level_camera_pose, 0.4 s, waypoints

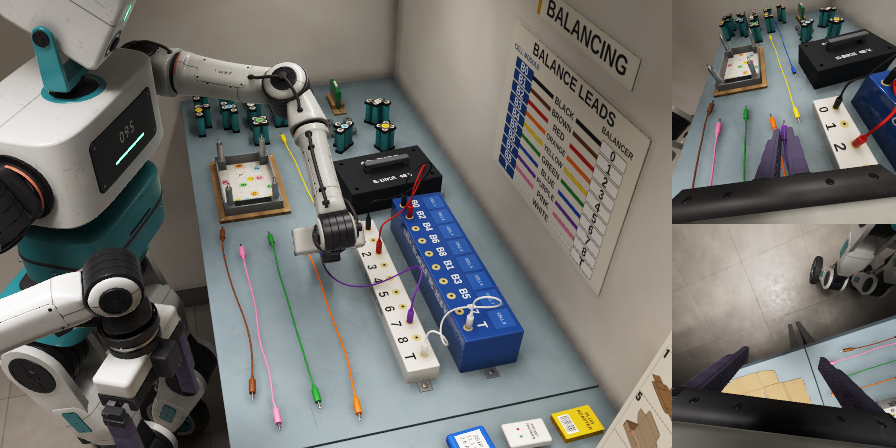R -222 789 550, 9 100 -2, 25 0 97, 128. L -30 928 1081, -13 71 69, 98 0 19, 11. Base. Camera 982, 0 63 78, 100 0 0
R445697388509600498525500597128 L493732520487571569598500519011 B500500500

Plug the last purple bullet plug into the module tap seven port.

L501724511479587544591501541001
